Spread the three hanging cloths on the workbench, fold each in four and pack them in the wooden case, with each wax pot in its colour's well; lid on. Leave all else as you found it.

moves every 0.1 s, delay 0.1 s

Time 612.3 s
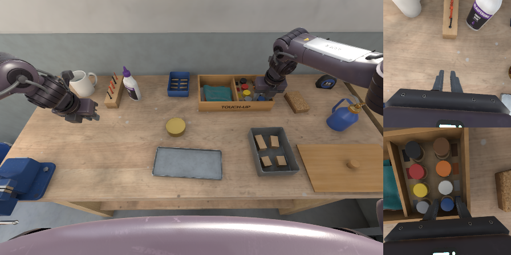C556 R578644385500599514600500500043e592550306 L411629349500594533600500500016e374554262 E500556

hold
hold
hold
R501499498
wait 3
R500490497
R501479495
R503468492502500500500
R506464487503500500500e519479487
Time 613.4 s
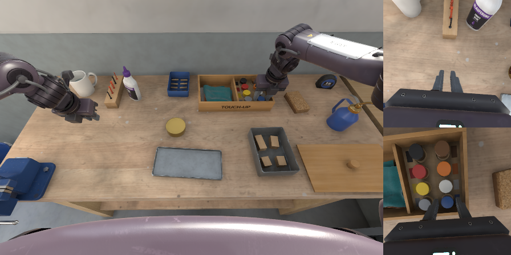C556 R578638384500599514600500500043e596545303 L411629349500594533600500500016e374554262 E500556

R512471476503500500500
R518483465504500501500
R521492460504500501500
R522496460504500500500
R522499460503500500500
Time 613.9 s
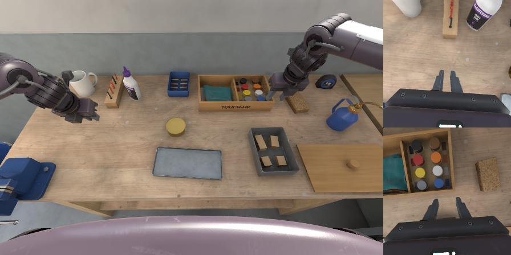C556 R586627369500598522600500500043e617541285 L411629349500594533600500500016e374554262 E500556

R522499461503500500500
R523499461503500500500
R524500461503500500500
R524500461503500500500
R524501461502500500500
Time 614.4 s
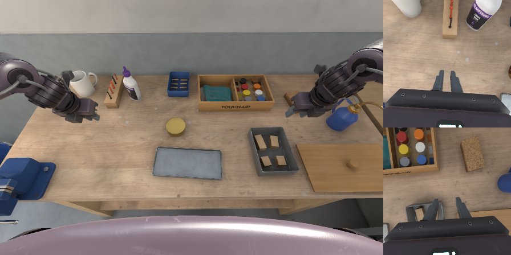C556 R600627345500596529600500500043e630546259 L411629350500594533600500500016e374554263 E500556

R525502462502500500500
R525503463502500500500
R527504463502500500500
R528505465502500500500e497518453
R531505468502500500500
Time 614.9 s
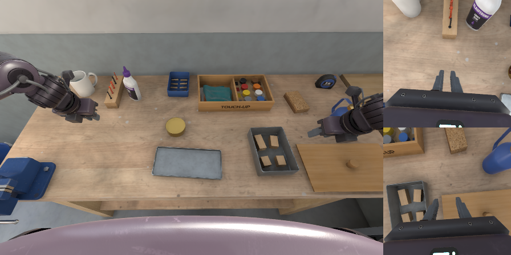C556 R613628327500595532600500500043e632555231 L411629350500594533600500500016e374554263 E500556

R533506472502500500500
R537507474502500500500
R538508478502500500500
R540510483502500500500e494506484
R539513489502500500500e497505493
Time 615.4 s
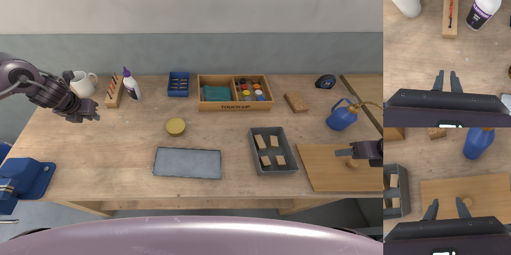C556 R635633313499593537600501501043e628561215 L411629350500594533600500500016e374555264 E500556

R530515495
R519513500
R509508501
hold
hold
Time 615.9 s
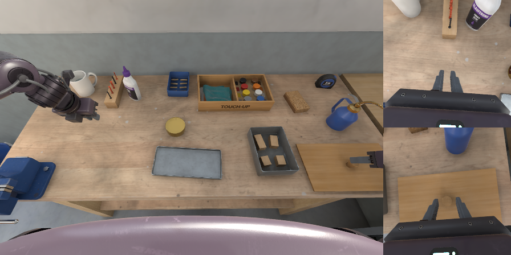C556 R645639313499593537600501501043e628560216 L411629350500594533600500500016e374554263 E500556

hold
hold
hold
R499499500
R498499501
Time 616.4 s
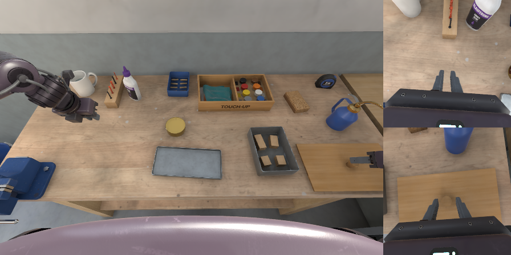C556 R645639313499593537600501501043e628560216 L411629350500594533600500500016e374554264 E500556

R498499500
hold
hold
R499502499
R499505499
R500508499
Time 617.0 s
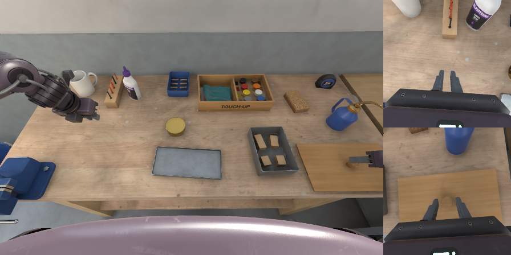C556 R644640313499593537600501501043e628560216 L411629350500594533600500500016e374554264 E500556

R500510500
R500511499
R500510499501500499500
R499509499
R499506499
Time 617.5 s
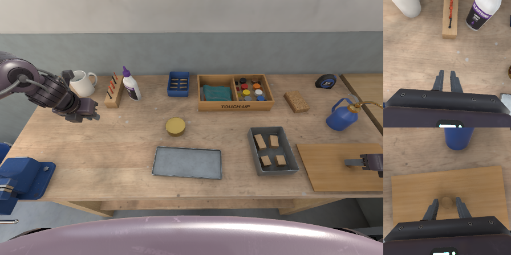C556 R644646313500593538600500501043e629560217 L411629350500594533600500500016e374554263 E500556

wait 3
R499499499500500500460
R499499499500500500460
R500499499500500500460
hold
hold
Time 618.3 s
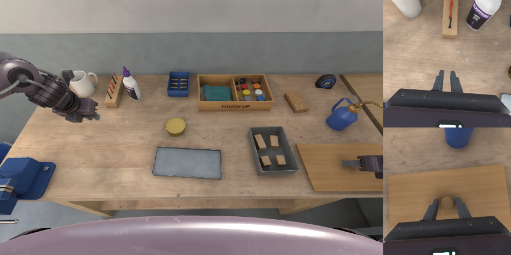C556 R644647313500593538600500501043e629559217 L411629350500594533600500500016e374554263 E500556

hold
hold
R499499499500500500460
hold
hold
R499495499
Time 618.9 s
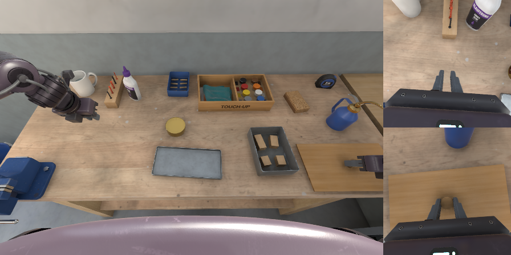C556 R644647313500593538600500501029e629559217 L411629350500594533600500500016e374554264 E500556

R499487499e499503499
R499476499e498504496
R497467499
R491463499
R483464500
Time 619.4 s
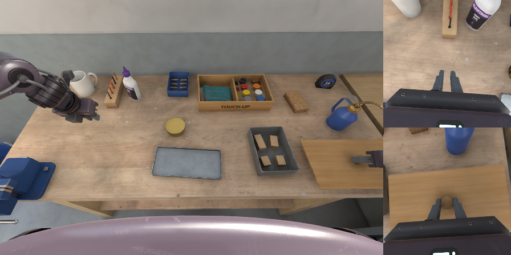C556 R643634313500593538600500501029e627560215 L411629350500594533600500500016e374554263 E500556

R475472500
R468482500e499503499
R464489501e500503501
R462493501e501501503
R461495500e502499505
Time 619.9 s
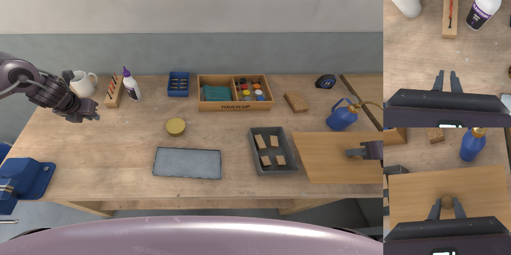C556 R626625314500593538600500500029e627561214 L411629350500594533600500500016e374554263 E500556

R462496501e503498507
R462497502e504497511
R462497503e505497516
R462496504
R463497505
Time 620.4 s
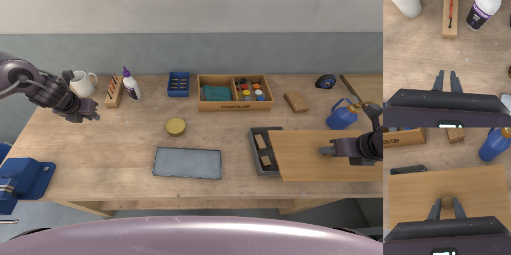C556 R605624315500593538600500500029e630560220 L411629350500594533600500500016e374555263 E500556

R463497507
R463497509
R465498512
R466498514
R468498518
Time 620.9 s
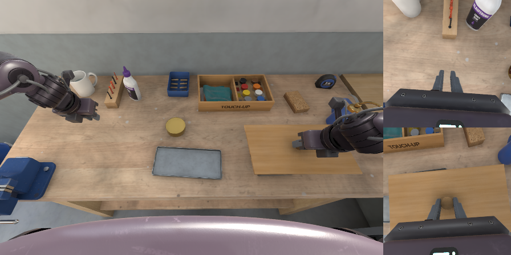C556 R585624322500593538600500500029e633552240 L411629350500594533600500500016e374555263 E500556

R470498522
R473498525
R476497527e488483547
R478498528
R479497530
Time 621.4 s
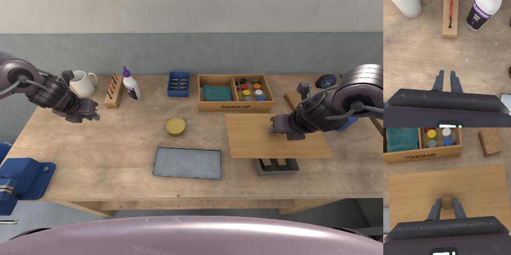C556 R571624336500593537600500500029e628543266 L411629350500594533600500500016e374554263 E500556

R480498530
R482498531
R483498531
R484498532e478492530
R485498532
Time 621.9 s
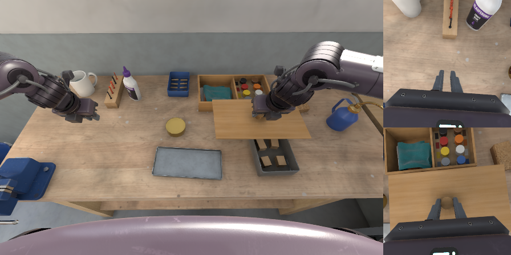C556 R561624354500593537600500501029e617539284 L411629350500594533600500500016e374554263 E500556

R486497533
R487498533
R488498534
R490499534
R492499535e474501521
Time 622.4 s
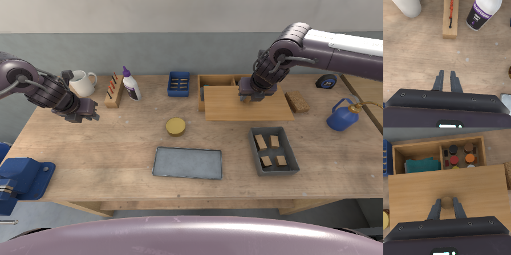C556 R554624373500593537600500501029e605539297 L411629349500594533600500500016e374554262 E500556

R492499535e472500520
R494498535e470502520
R495499535e469503518
R495500535
R496503529
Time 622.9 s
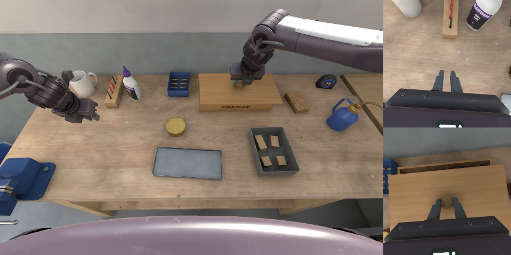C556 R550625394500593537600500501029e589540307 L411629349500594533600500500016e374554262 E500556

R498507520
R500507510
hold
hold
R502498498
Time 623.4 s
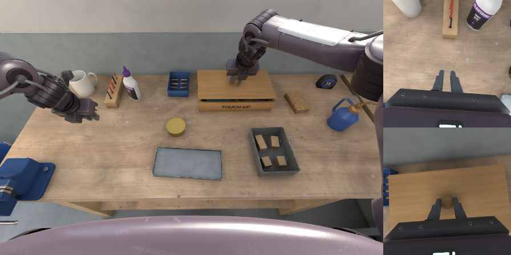C556 R549628400500593538600500501029e583543310 L411629349500594533600500500016e374554262 E500556

hold
hold
hold
hold
R503498497
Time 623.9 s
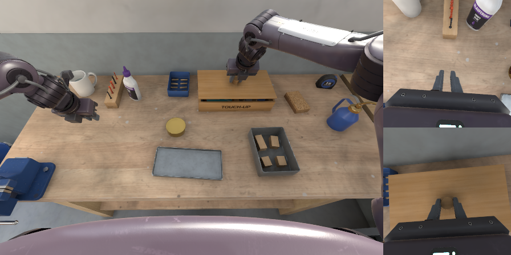C556 R549628400500593538600500501029e583543310 L411629349500594533600500500016e374554262 E500556

hold
hold
hold
R501501499
R502504499
R502505499
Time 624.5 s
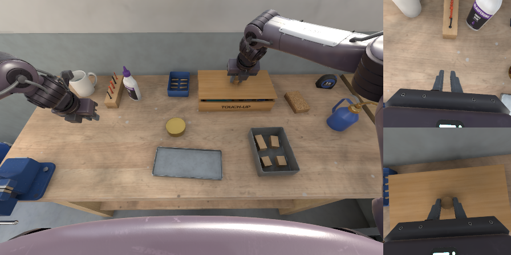C556 R549629400500593538600500501029e583544310 L411629349500594533600500500016e374554262 E500556

R502505499
R501505498
R501504497
R501502498
R501502498
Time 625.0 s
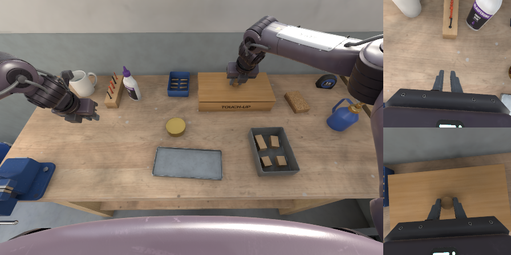C556 R549632400500593538600500501029e583546310 L411629349500594533600500500016e374554262 E500556

R501502499
R501503499
hold
hold
R501505499
R501506499
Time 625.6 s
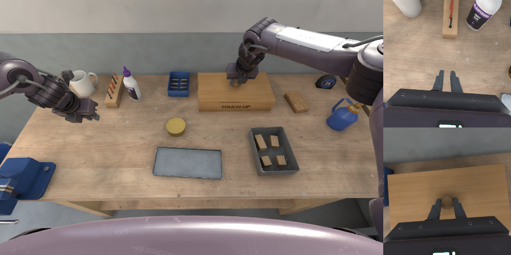C556 R550633401500593538600500501029e582546311 L411629350500594534600500500016e375554263 E500556

R501507500
R501509500
R501510500
R501511500
hold
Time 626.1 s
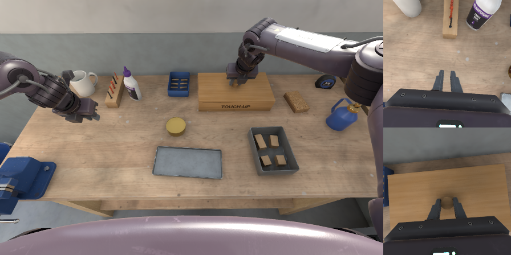C556 R550633402500592539600500501029e582547312 L411629350500594534600500500016e375555264 E500556

R501512500
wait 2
R501513500
R501515500
R501516500
R501517500
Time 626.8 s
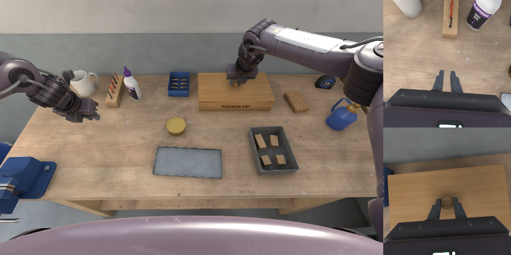C556 R550633402500592539600500500029e582547313 L411629351500594534600500500016e375555265 E500556

hold
R501515500
R501509499
R501504498
R500500497
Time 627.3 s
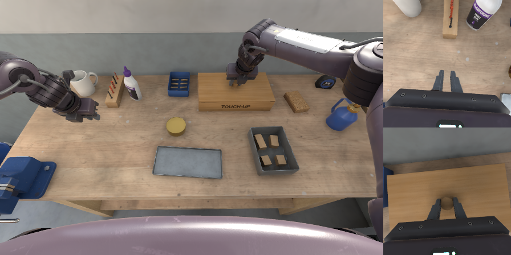C556 R550633401500592538600500500029e582547311 L411629350500594533600500500016e375555264 E500556

R500496497
R500494497
R500493497
R501494497
hold
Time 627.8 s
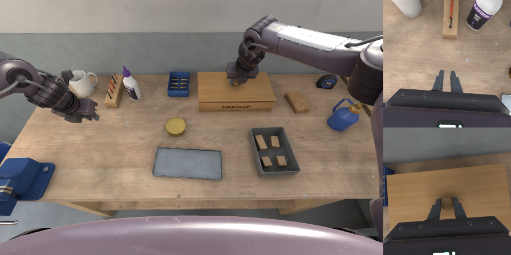C556 R549631400500593538600500501029e583546310 L411629349500594534600500500016e374554262 E500556

hold
hold
R501500498
R501501498
R501502498
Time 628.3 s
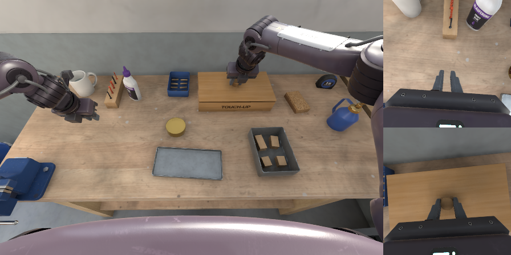C556 R549632400500593538600500501029e583546310 L411629349500594533600500500016e374554262 E500556

R501503498
R501505499e494502502
R501507500
R501508500
R501512500
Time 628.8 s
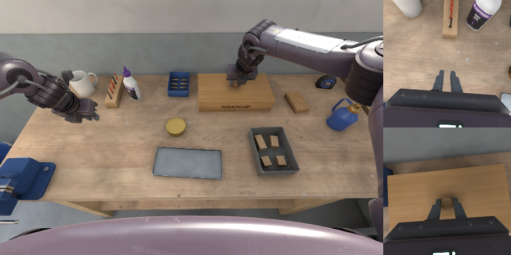C556 R550634401500592538600500501029e582547311 L411629350500594534600500500016e375554263 E500556

hold
hold
R501508499
R501504498
R501500497
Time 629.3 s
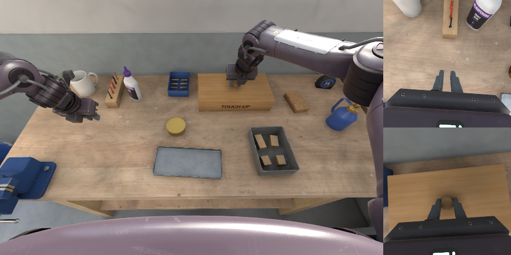C556 R549634401500592538600500501029e582547311 L411629350500594533600500500016e375555264 E500556

R501497497
hold
hold
hold
hold
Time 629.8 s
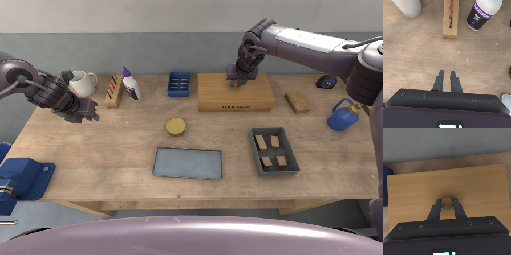C556 R549633400500593538600500501029e583546310 L411629349500594533600500500016e374554262 E500556

hold
hold
R501501499
R501504499
R501507499
R501511499
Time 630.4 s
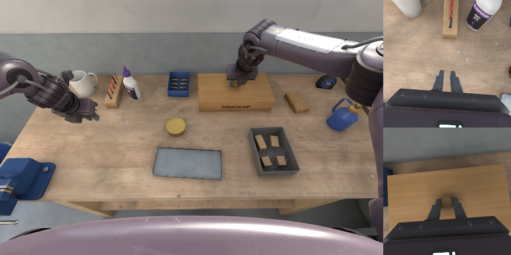C556 R549634401500592538600500501029e582547311 L411629350500594534600500500016e375554263 E500556

R501512500
R501513500
hold
hold
R501509499
R501505498
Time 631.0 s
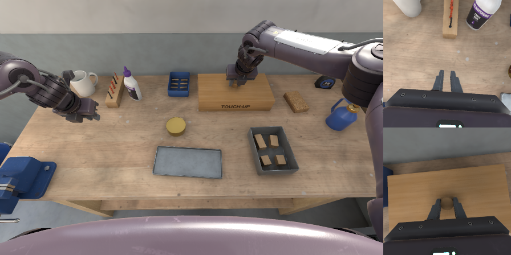C556 R550634402500592539600500501029e582548312 L411629351500594534600500500016e375555265 E500556

R501502497
R501499497
R501497497
R501495498
hold
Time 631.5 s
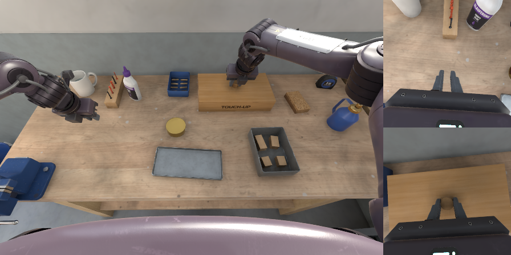C556 R550634400500593538600500501029e583546310 L411629349500594533600500500016e374554262 E500556

hold
hold
R501498498
hold
R501500498
R501501498
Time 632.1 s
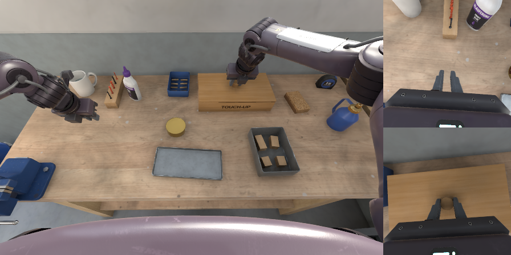C556 R549633400500593538600500501029e583546310 L411629349500594533600500500016e374554262 E500556

R501502498
R501501498
R501501498
hold
hold
R501501498500500500540
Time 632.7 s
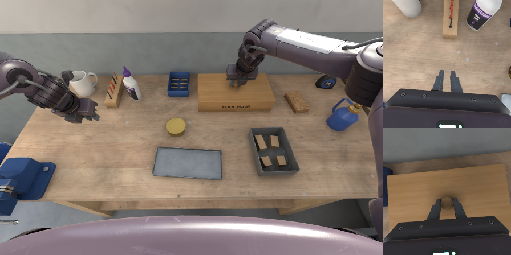C556 R550634400500593538600500501029e583547310 L411629349500594533600500500016e374554262 E500556

R501500498500500500540
R501499498500500500540
R501499498500500500540
R501499498500500500537
hold
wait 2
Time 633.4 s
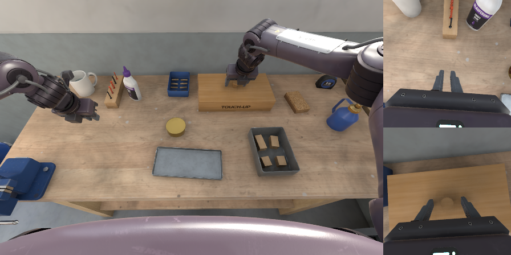C556 R550634400500593538600500501070e583547310 L411629349500594533600500500016e374554262 E500556

hold
hold
R501491497500500500530e498494500 L501498498500500500540
R501482494e501489499 L501496496500500500540
R501473489501499500500e510486495 L501492493500500500540
R501468482501497500500e517484491 L502489491500500500540
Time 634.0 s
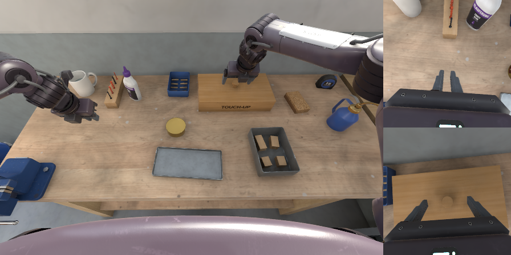C556 R550627398500592538600499501100e586542308 L411628348501594533600500500016e374554261 E500556

R501468477502496501500e521482488 L504487489500500500540
R501472473502496501500e524485485 L505485488500500500540
R502478468502495501500e526490483 L506484488500500500540
R503483465502494500500 L505485487500500500540
R505486464502493500500 L505485486500500500530
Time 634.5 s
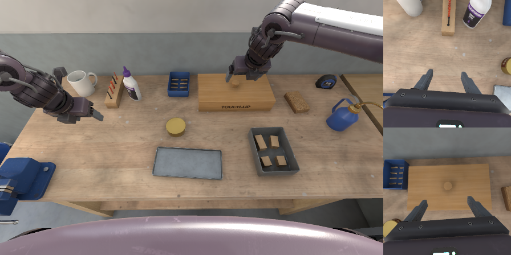C556 R550613383496591542599500510100e601534299 L413620342501594533600499500084e373552257 E500556

R506488464502493501500 L505485486
R508491463502494501500 L505487486
R509493462502494500500e524500475 L505487487
R509494462502494500500e523500473 L504487487
R509496463501495501500 L503489487
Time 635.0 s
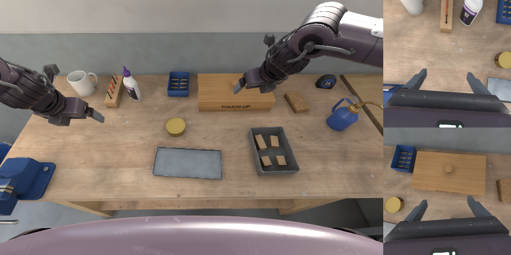C556 R554608363490589545597500523100e617534284 L415613335501594533600499500100e372550253 E500556

R508498470501496500500 L503492489
R506499479501497500500 L503493493
R503500489 L501496497
hold
L500500499
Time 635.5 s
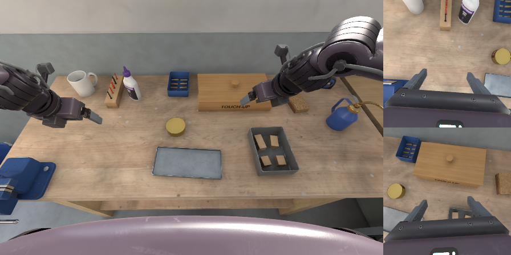C556 R556608354487588546596500527100e622537276 L416610333501594533600499500100e371550252 E500556

hold
hold
hold
L501499498
L502499499
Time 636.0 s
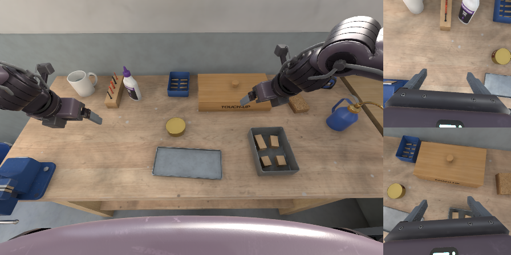C556 R556608353487588546596500527100e622537276 L416610332501594533600499500100e371550252 E500556

hold
hold
hold
L500499498
hold
hold
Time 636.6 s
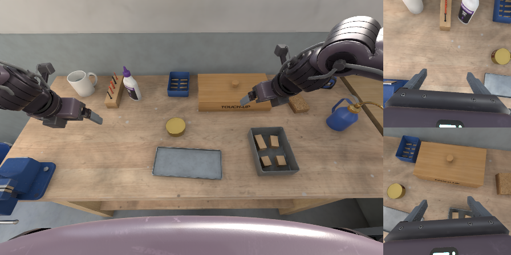C556 R556608353487588546596500527100e622537276 L416610332501594533600499500100e371550252 E500556

hold
hold
hold
hold
hold
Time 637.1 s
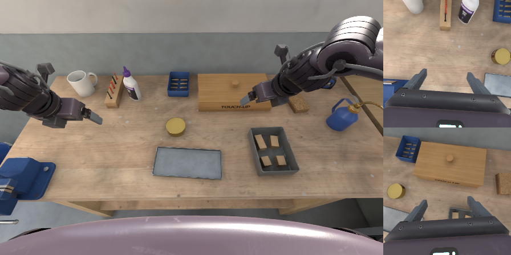C556 R556608353487588546596500527100e622537276 L416610332501594533600499500100e371550252 E500556

hold
hold
hold
hold
hold
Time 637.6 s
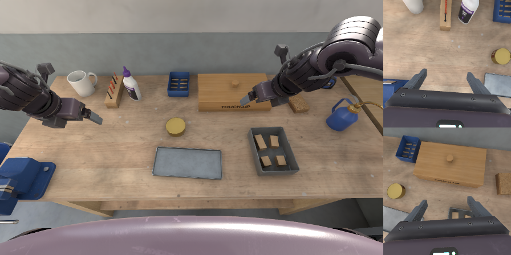C556 R556608353487588546596500527100e622537276 L416610332501594533600499500100e371550252 E500556

done
